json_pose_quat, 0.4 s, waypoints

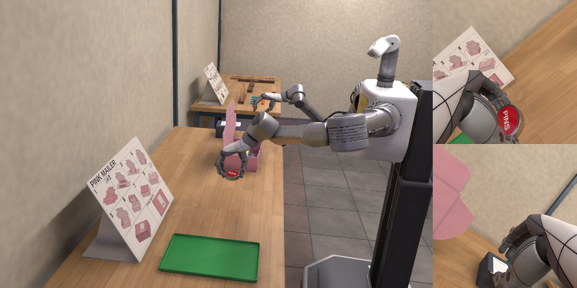R 593 -430 193, 53 0 -85, 85 0 53, 32, tips 15 27 134, 25 75 135, 7 75 136, -11 75 132. L 598 347 166, 0 0 -100, -100 0 0, 49, tips 13 -15 134, 25 -80 135, 7 -81 136, -11 -75 131. Base. Camera 376 1650 784, 20 -91 -36, -97 -22 3
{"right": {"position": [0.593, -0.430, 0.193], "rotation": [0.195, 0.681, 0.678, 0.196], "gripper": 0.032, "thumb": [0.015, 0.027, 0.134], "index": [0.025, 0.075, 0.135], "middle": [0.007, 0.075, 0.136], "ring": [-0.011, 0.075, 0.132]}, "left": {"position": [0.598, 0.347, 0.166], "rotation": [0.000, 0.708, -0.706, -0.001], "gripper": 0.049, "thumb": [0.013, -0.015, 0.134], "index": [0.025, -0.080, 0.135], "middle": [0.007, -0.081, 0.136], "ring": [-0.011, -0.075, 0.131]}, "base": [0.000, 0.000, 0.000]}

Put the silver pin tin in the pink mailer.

{"right": {"position": [0.593, -0.430, 0.192], "thumb": [0.014, 0.027, 0.135]}, "left": {"position": [0.611, 0.196, 0.169], "rotation": [0.000, 0.707, -0.707, 0.000], "gripper": 0.034, "thumb": [0.014, -0.027, 0.133], "index": [0.024, -0.074, 0.134], "middle": [0.007, -0.075, 0.134]}}
